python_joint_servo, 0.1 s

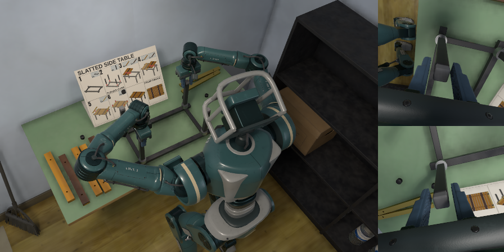R joints 97 27 -89 80 -85 96 -124, 529 -127 216, 1 0 -100, 4 100 0, 33. L joints 131 55 -124 126 -70 79 150, 356 220 216, 0 0 -100, 100 -5 0, 33. Torso joints 362. Base. Camera -361 558 1416, 45 -37 -81, -55 -83 7
right.servo_j([1.695, 0.476, -1.546, 1.398, -1.484, 1.669, -2.170])
right.gripper.move(0.033)
left.servo_j([2.293, 0.955, -2.157, 2.198, -1.229, 1.377, 2.613])
left.gripper.move(0.033)
torso.move(0.362)
base.move(0.000, 0.000, 0.000)

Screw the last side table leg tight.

right.servo_j([1.691, 0.476, -1.548, 1.398, -1.486, 1.665, -2.171])
left.servo_j([2.289, 0.956, -2.159, 2.199, -1.235, 1.373, 2.615])
